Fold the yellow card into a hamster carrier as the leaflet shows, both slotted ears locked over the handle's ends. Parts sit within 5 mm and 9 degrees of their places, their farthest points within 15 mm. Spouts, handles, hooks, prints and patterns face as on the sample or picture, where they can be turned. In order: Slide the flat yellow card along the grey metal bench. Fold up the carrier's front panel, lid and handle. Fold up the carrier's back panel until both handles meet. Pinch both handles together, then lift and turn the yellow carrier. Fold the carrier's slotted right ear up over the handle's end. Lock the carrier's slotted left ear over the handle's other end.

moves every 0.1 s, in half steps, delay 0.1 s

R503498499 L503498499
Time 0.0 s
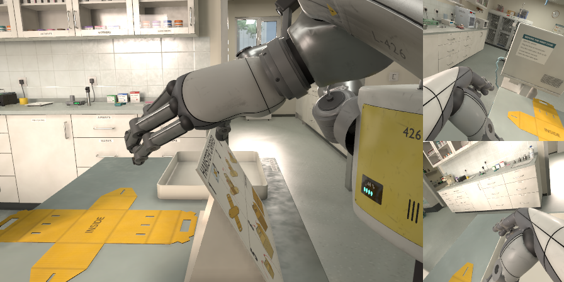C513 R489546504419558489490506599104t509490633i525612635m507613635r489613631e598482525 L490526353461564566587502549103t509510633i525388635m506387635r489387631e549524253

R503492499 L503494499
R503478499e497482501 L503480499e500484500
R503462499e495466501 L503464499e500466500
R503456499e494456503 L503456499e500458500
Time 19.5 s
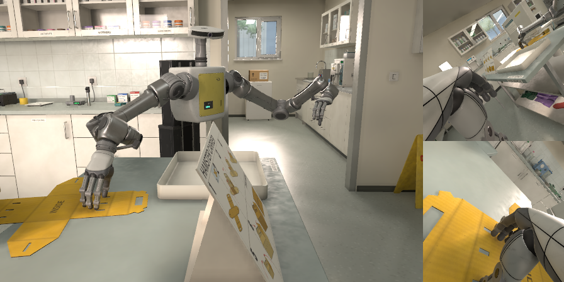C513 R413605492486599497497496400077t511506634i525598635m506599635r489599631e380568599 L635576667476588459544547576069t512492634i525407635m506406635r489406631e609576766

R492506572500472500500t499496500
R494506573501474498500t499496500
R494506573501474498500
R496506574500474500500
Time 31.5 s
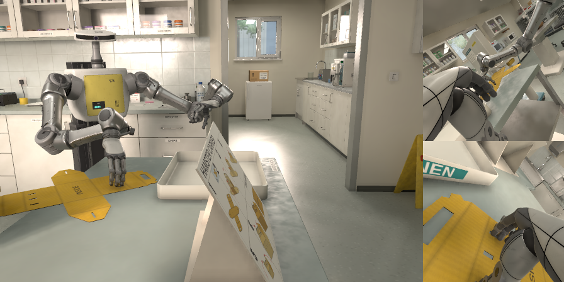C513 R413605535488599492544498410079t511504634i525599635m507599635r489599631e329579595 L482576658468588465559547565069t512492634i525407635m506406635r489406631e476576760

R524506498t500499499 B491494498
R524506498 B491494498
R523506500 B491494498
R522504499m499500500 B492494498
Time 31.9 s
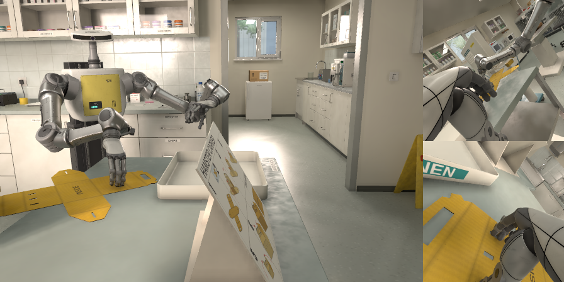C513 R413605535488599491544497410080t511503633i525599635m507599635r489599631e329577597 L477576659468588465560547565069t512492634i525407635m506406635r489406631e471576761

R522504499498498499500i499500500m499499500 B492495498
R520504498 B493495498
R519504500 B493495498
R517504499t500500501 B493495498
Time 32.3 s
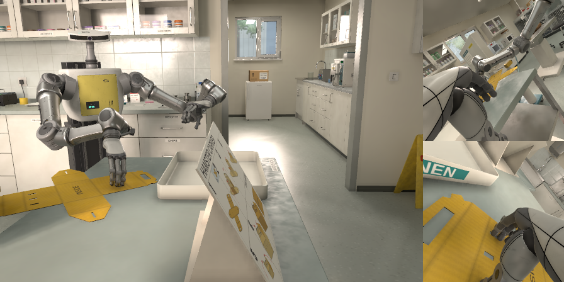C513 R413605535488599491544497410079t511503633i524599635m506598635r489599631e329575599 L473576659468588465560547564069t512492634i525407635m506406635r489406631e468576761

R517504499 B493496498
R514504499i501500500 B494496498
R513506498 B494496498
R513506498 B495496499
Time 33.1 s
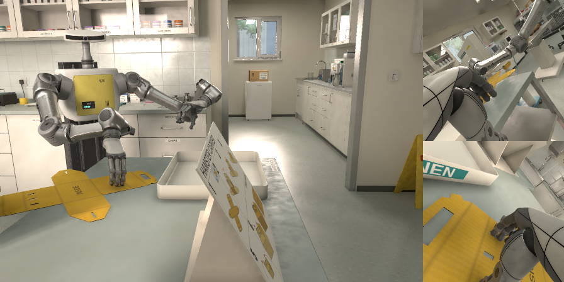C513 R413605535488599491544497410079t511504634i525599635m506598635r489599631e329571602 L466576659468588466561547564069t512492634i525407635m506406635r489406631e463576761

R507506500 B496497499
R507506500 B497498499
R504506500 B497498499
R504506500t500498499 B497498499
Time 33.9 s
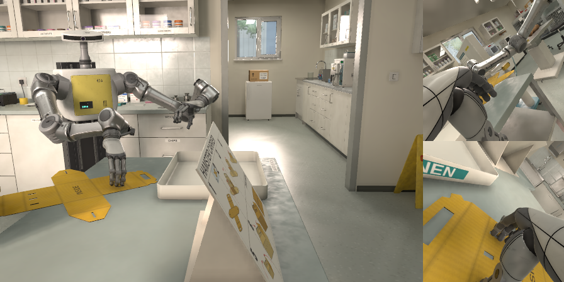C513 R413605535488599491544497410079t511503633i525599635m506598635r489599631e330570603 L463576659468588466561547564069t512492634i525407635m506406635r489406631e460576762

R499504502i499499500
B499499500
Rt500499501
R497504501
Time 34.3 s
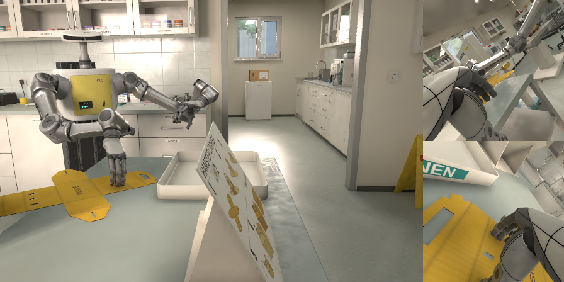C513 R413605535489599491544497410080t511503633i524599635m507599635r489599631e330569603 L463576659467588466561547564069t512492634i525407635m506406635r489406631e460576762

Rt500499501
hold
hold
hold
R497502512500500500500
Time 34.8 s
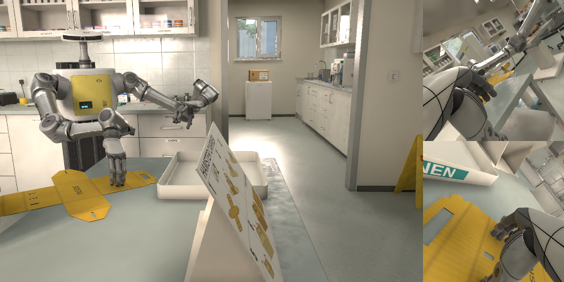C513 R413605535489599491544497410079t511503634i524598635m507599635r489599631e330569603 L463576659468588466561547564069t512492634i525407635m506406635r489406631e460576762

R499504530
R500504547
R500504563
R502504580500498500500t500499499
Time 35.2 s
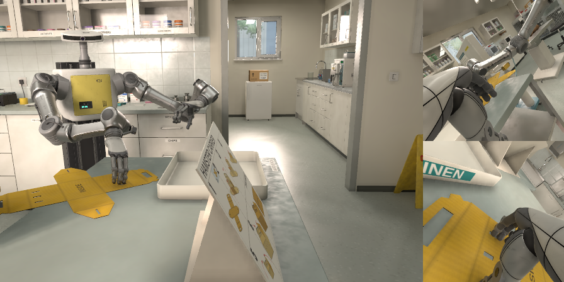C513 R414605544488599491544497410079t511503634i524598635m507599635r489599631e328574605 L463576659467588466561547564069t512492634i525407635m506406635r489406631e460576762

R502506592
R503504597500498500500
R505504598500498500500t500499500m499500500
R506504599500498500500i501500500
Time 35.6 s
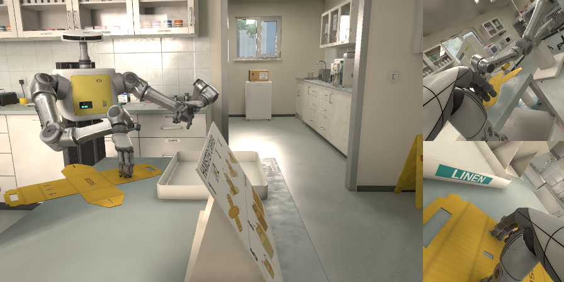C513 R415605563489599491546497411079t511503633i524598635m507599635r489599631e327582610 L463576659467588466561547564069t512492634i525407635m506406635r489406631e460576762

R506504599500496500500e505528526
R506504599500496500500
R507504597500496500500
R512504598500496500500e511508516
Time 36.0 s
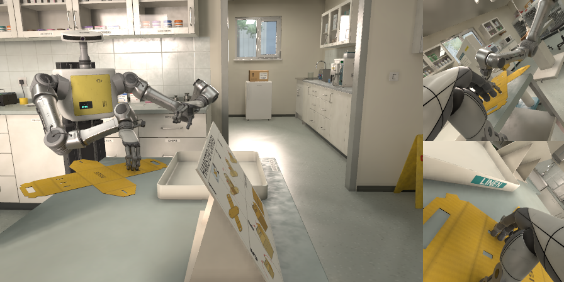C513 R417605583489599490548497412079t511504634i525598635m506599635r489599631e328588616 L463576659467588466561547564069t512492634i525407635m506406635r489406631e460576762

R516504598502494501500e514496508
R526504594502494501500e522482499
R535504586500492500500e528466489
R545504561500492500500e534452483
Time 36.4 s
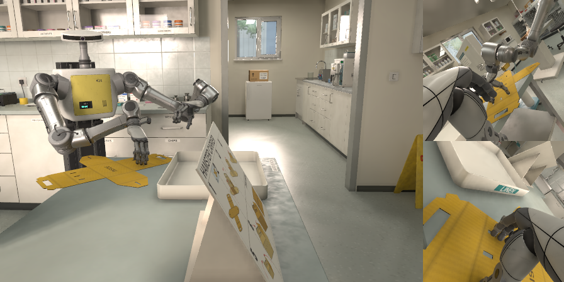C513 R423605602489599490552497415079t511503634i525598635m506599635r489599631e332584616 L463576659468588466561547564069t512492634i525407635m506406635r489406631e460576762

R549504538t500499500e538446483
R544504517501498498500e533452487
R533504503i500501500e524468495
R517504499
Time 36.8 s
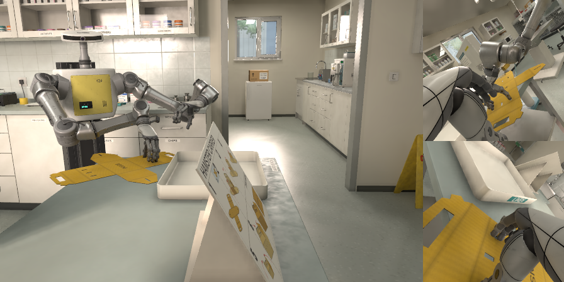C513 R432605607489599490554497416081t511501633i524597635m506599635r489599631e339574613 L463576659468588466561547564069t512492634i525407635m506406635r489406631e460576761

Rt500502500
Rt500503501i501502500
Ri501503500
R497500501t501504500i501498500m500498500r500498500
R497482501t501505500i501497500m500495500r500495500
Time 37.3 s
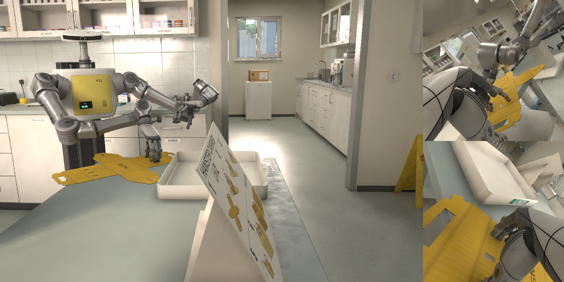C513 R433605607490599490554498416080t511502634i525598635m506599635r489599631e339574613 L463576659468588466561547564069t512492634i525407635m506406635r489406631e460576762

R493464500500496500500i500496500
R472466504500484500500t500508500i500495500m500498500
R450482510502472501500t501524499i499486500m500494500
R437494512503466499500t500503500i500498500m501499500
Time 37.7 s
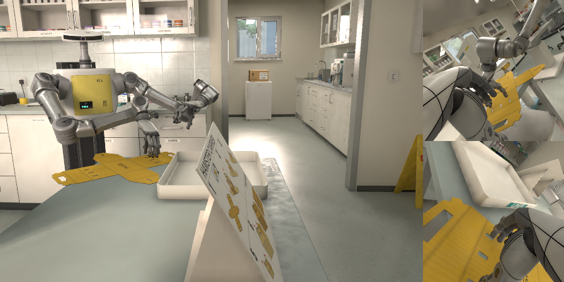C513 R428599608491599490563498422063t512513634i525590635m506594635r489594631e334574609 L463576659467588466561547564069t512492634i525407635m506406635r489406631e460576762

R436496513504466500500t499495500i500504500
R438496514505466503500e431506464
R438496514505464503500i500504500 L497500498
R438496514504464500500 L486512485
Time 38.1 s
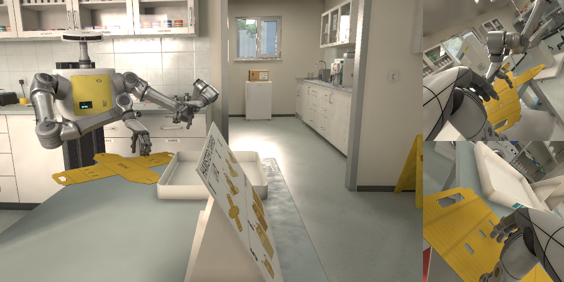C513 R416599611493599490581500441069t512509634i525594635m507593635r489594631e319576602 L463576659467588466561547564069t512492634i525407635m506406635r489406631e460576761

R436496513504464500500 L474524469500502500500
R436498513506464501500 L470532461
R437498512505464503500 L471532459
R439496513503466502500 L471534459501502498500
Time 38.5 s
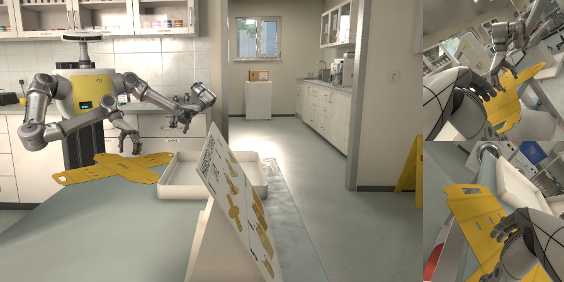C513 R403598614495599491593502464069t512508634i525594635m507593635r489594631e304576597 L457583652467588466562547563069t512492634i525407635m506406635r489406631e458580756

R438496514504464500500 L470532461
R438496514506464501500 L470532461
R436496513506464501500 L470532461500502500500
R438496514504464500500 L472532460
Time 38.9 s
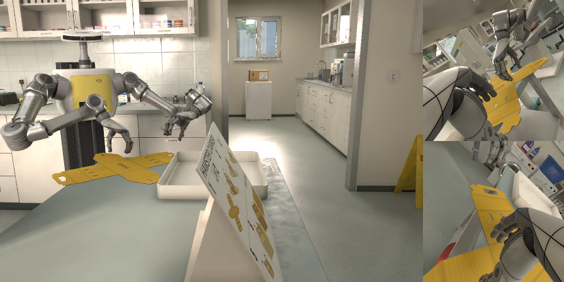C513 R389598617497600493600503492069t512508634i525594635m507593635r489594631e289574593 L451591642466588468563547562069t512492634i525407635m506406635r489406631e455584750

R442496512503466502500 L471530462
R452496511503474502500 L476524470498500499500
R465496507503482502500 L483516481
R481498505503490502500 L492508490
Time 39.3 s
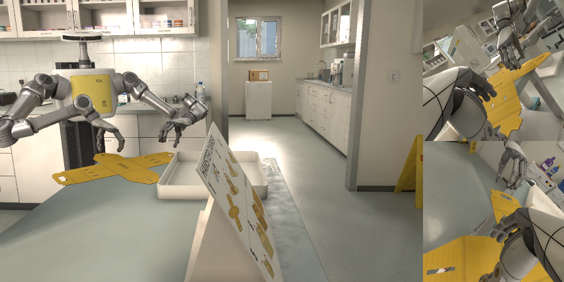C513 R381597619497600494600503509069t512508634i525594635m507593635r489594631e277570592 L447596636466588467563547562069t512492634i525407635m506406635r489406631e453586745

R495498501502496501500
L499498502
hold
hold
hold
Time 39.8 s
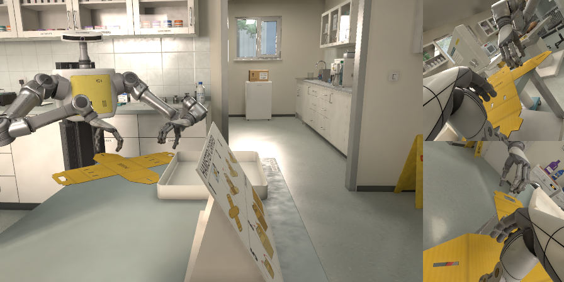C513 R380597619497600494599504511069t512508634i525594635m507593635r489594631e277569591 L447596636467588467563547562069t512492634i525407635m506406635r489406631e453587744

R497502501 L497498501
R496502500 L497496501
L497496501500502500500
hold
R497500501 L497498501
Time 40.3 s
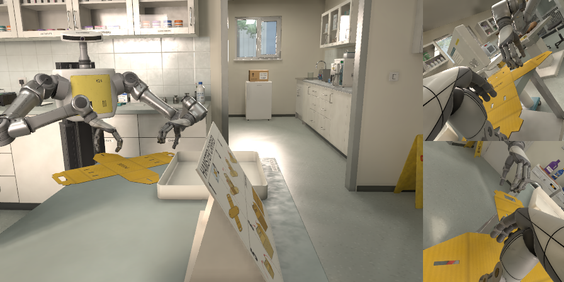C513 R380597619497600494599504511069t512508634i525594635m507593635r489594631e276569591 L446596636466588467564547561069t512492634i525407635m506406635r489406631e453586744

hold
R499502502 L497512501t500498500i500503500m500503500r500503500
R502510501 L500548500496498502500t501496500i500505500m500505500r500505500
R503520502 L496568495494498506500m500505500r500505500
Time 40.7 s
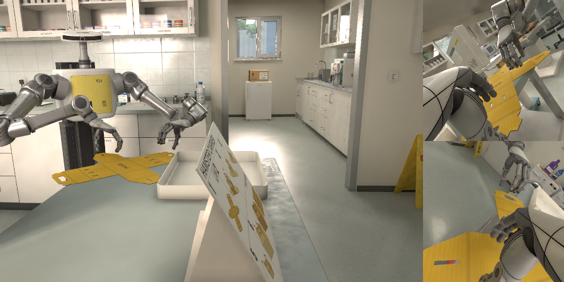C513 R380599619497600495599504511069t512508634i525594635m507593635r489594631e276570592 L446600636466588466563548561065t512490634i525409635m506409635r489408631e451588744

R503528502 L480550486493500508500t501496500i500505500m500505500r500505500
R499530502 L472512481t501496500i500505500m500505500r500505500
R497524501 L473476482501500498500t501496500i500505500m500505500r500505500
R497516501 L482452487504500493500t501496500i500505500m500505500r500505500
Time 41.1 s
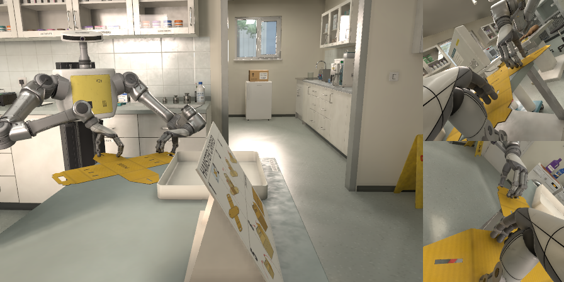C513 R381604619498600494599503511069t512508634i524594635m507593635r489594631e275573594 L442603632464586465562551560053t513485634i525416635m506416635r489415631e448592742

L488440493508502491500t500501500i500505500m500505500r500505500
L491436492507504492500i500505500m500505500r500505500
L489438491506504494500i500505500m500505500r500505500
L487440490i500505500m500505500r500505500
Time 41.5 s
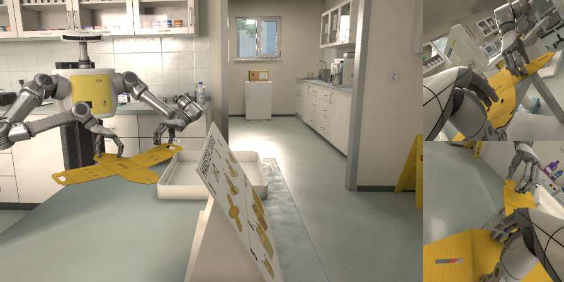C513 R381604619499600495599501511069t512508634i524593635m507593635r489594631e274574594 L440592631467589469565545561049t513486634i525421635m506421635r489420631e453585738

Ri501501501 L486440489503504499500i500505500m500505500r500505500
L484442488503504499500i500505500m500505500r500505500
L479446485502504497500t500499500i500505500m500505500r500505500
L476450481503504495500i500505500m500505500r500505500
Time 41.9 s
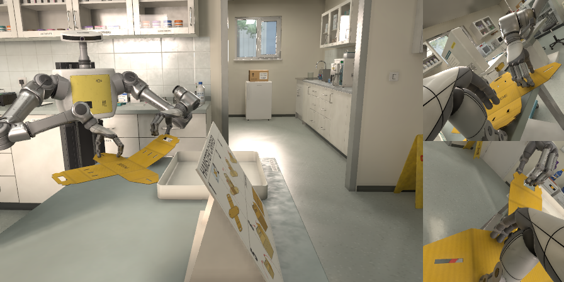C513 R381604619499600495599501511069t512508634i525593635m507593635r489594631e274574594 L436581628468591472568542560043t512487634i525427636m506427635r489427631e456580733

L473450479503506495500i500505500m500505500r500505500
L469452477506506494500i500505500m500505500r500505500
L466456475507506492500i500505500m500505500r500505500
L465460472508504491500i500506500m500505500r500505500
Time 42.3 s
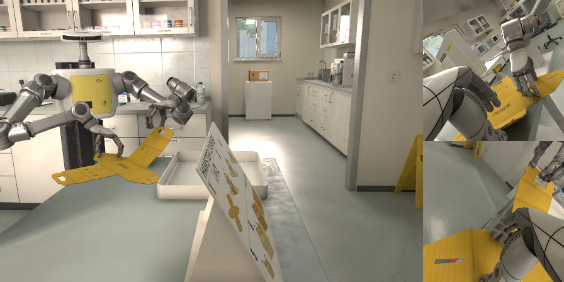C513 R381604619499600495599501511069t512508634i525593635m507593635r489594631e274574594 L430571623472593477572537559037t512487634i525434636m506433635r489433631e457572724

Ri501502500 L463464469511504490500i500506500m500505500r500505500
L461470468514504488500i500506500m500505500r500505500
L462476466517502487500i500506500m500505500r500505500
L466480468516502489500i500506500m500505500r500505500
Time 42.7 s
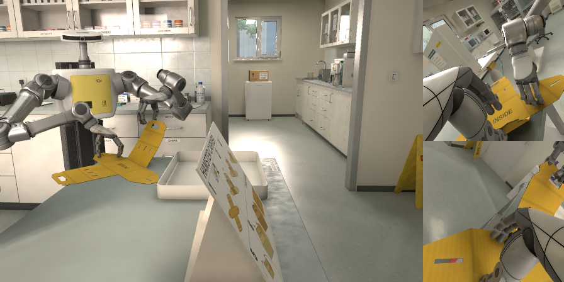C513 R381604619499600495599501511069t512508634i525593635m507593635r489594631e274574594 L423565617479597487576524560030t512487634i525441636m506440635r489439631e457563712

L472484477511502493500m500505500r500505500
Ri501502501 L480490483511500490500t501490500i500503499m500500499r500506500
L478494482515500483500t502477497i498508496m500502498r500505500
L471496478519500476500t504463491i497515492m500506496
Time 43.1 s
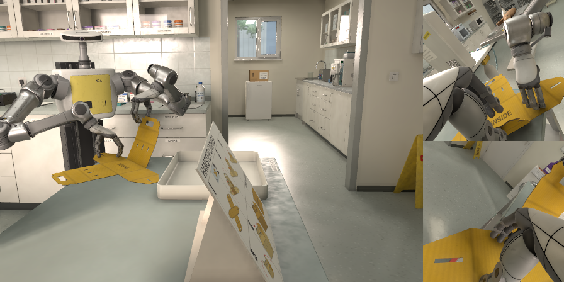C513 R381604619499600495599501511069t512508634i525593636m507593635r489594631e274574594 L418563612488599497578511561018t514479634i524447635m506443634r489446632e455556703

L466498475521500473500t505456483i496520488m499510494
L462500473522500471500t503469486i497514491
L453508465522500471500t503469487i494519491m499509497r500502500
L446518458516500477500t503470487i494522489
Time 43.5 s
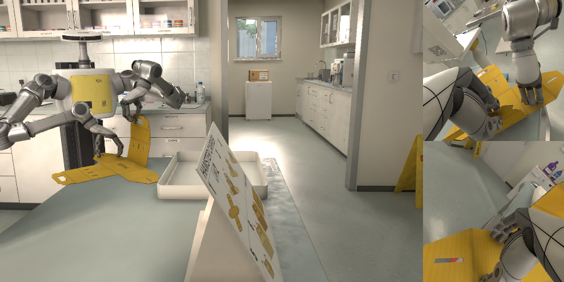C513 R381604619499600495599501511069t512508634i525594636m507593635r489594631e274574594 L411563607508599513578486561000t517463631i523451632m504450631r489447632e448545690

L442532456t503469487m501509498
Ri500502500 L446540458496500502500t503466485i493522487m502511496
R501512503 L450546463491500511500t503465484m502511495
L453550465489500514500t503466484i493523486
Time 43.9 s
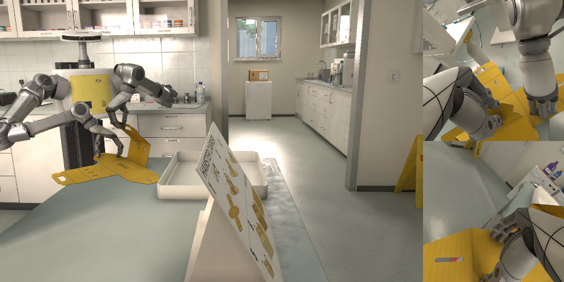C513 R381604619500600495599501511069t512508634i525594636m507593635r489594631e274574594 L399570597510598515577483561000t516464632i524452634m506451634r489449631e440546681

L451554464491502511500t503466484
L448554462495500504500t503466484
R499512502i501502500 L446550458503500495500t503466484
L446548458509500489500t503466484
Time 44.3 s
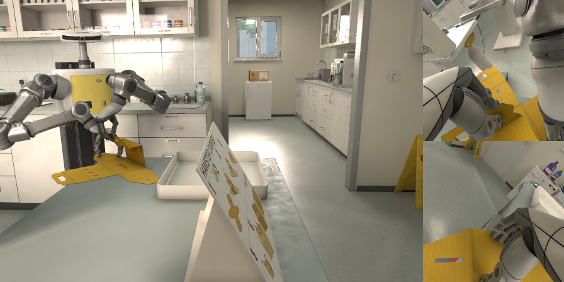C513 R381604619500600495599501511069t512508634i525594636m507593635r489594631e274574594 L388580589508599514577485561000t516463632i524452634m506451634r489449631e430550675

L446550458510500487500t503466484m499511493
L452546463507500488500t503466484
L465536472505500491500t503466485
L480524483503500495500t503467485m499512493
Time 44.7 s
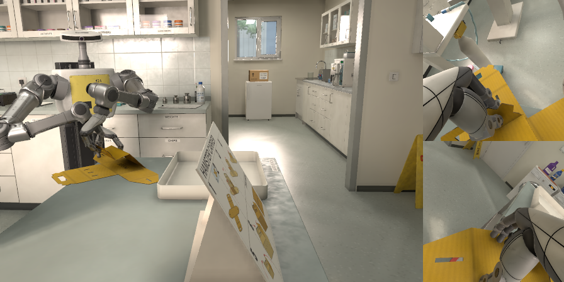C513 R381604619500600495599501511070t512508634i525594635m507593635r489594631e274574594 L379589581518596521575473560000t517463632i524452634m506451634r489449631e416547666

L492512493t503467485
Lt503467485
Ri500501500 Lt503467484m499512492
Lt503467485
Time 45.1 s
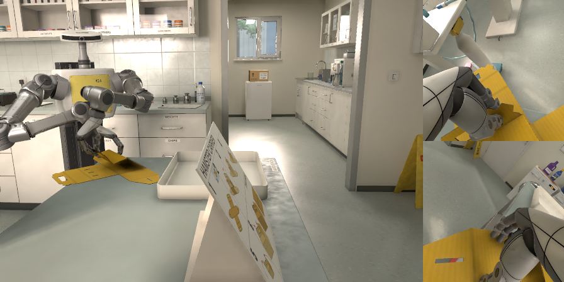C513 R381604619500600495599501511069t512508634i525594635m507593635r489594631e274574594 L377591580519596522575472560000t516463632i524451634m506451634r489449631e413547665

L508488507t501479492i496515492m499508495
L523458520498500503500t500496499i499503499m500501499
L538432534495500504500t500501500i500499500m499500500
Rm499500500 L550424541494500506500m498499500r500499500
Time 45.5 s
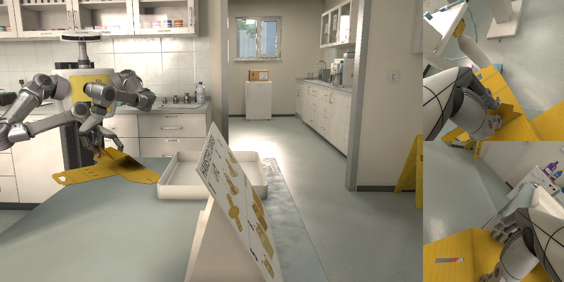C513 R381604619500600495599501511070t512508634i525594635m507593635r489594631e274574594 L381583583517596520575474560000t516465632i524450634m507450634r489449631e420546667

Ri500500501 L554428546494500510500r500498500
Rm499501500 L558436548492500514500t500501500i499500500m500499500r500498500e571494545
Ri501501501 L561442550489500514500t499503500i500497500m500496500r500495500
L563442551488498516500t499508501i501485502m500488501r500491500
